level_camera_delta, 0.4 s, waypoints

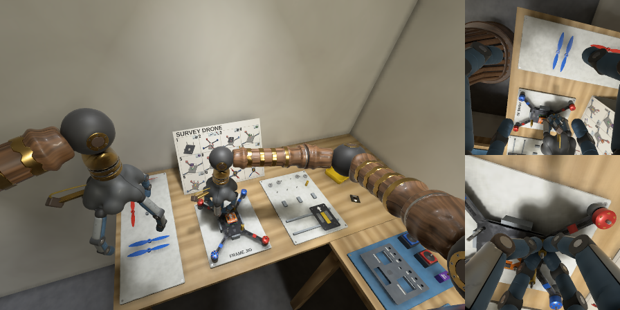R -7 788 526, 1 100 -2, 17 2 99, 9, tips 0 -14 178, 14 0 179, 0 14 178, -14 -1 179. L -241 532 317, 0 100 0, -97 0 23, 150, tips 0 85 179, 85 0 179, 0 -85 179, -85 0 179. Base. Camera 852, 4 68 74, 100 -6 0

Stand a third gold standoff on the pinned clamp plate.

R500500500500500500512t500493500i507500500m500507500r492500500 L501500500500500500501t500500500i500500500m500500500r500500500 B500500500
